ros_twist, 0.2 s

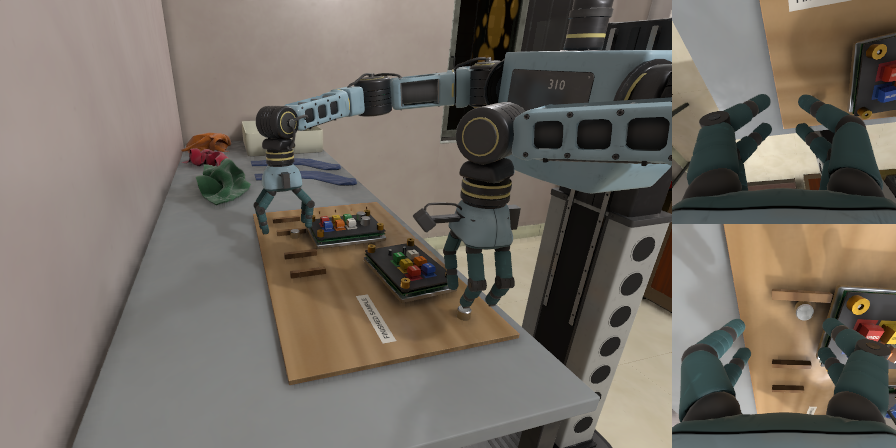R 584 -187 57, -1 7 -100, -100 -6 1, 80, tips 18 -48 131, 19 48 131, -19 49 131, -19 -48 131. L 378 221 98, -2 0 -100, -15 -99 1, 28, tips 18 22 131, 19 -22 131, -19 -22 131, -19 22 131. Base. Camera 693 629 403, -25 -89 -39, -96 27 0

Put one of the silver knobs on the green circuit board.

right_twist: {linear: {x: 0.003, y: -0.003, z: -0.011}, angular: {x: 0.00, y: 0.00, z: 0.00}}
right_gripper: {position: 0.081}
right_thumb: {thumb_x: 0.000, thumb_y: 0.000, thumb_z: 0.000}
right_index: {index_x: 0.000, index_y: 0.000, index_z: 0.000}
right_middle: {middle_x: 0.000, middle_y: 0.000, middle_z: 0.000}
right_ring: {ring_x: 0.000, ring_y: 0.000, ring_z: 0.000}
left_twist: {linear: {x: 0.007, y: 0.046, z: -0.015}, angular: {x: -0.01, y: -0.03, z: 0.39}}
left_gripper: {position: 0.028}
left_thumb: {thumb_x: 0.000, thumb_y: 0.000, thumb_z: 0.000}
left_index: {index_x: 0.000, index_y: 0.000, index_z: 0.000}
left_middle: {middle_x: 0.000, middle_y: 0.000, middle_z: 0.000}
left_ring: {ring_x: 0.000, ring_y: 0.000, ring_z: 0.000}
cmd_vel: {linear: {x: 0.000, y: 0.000}, angular: {z: 0.00}}
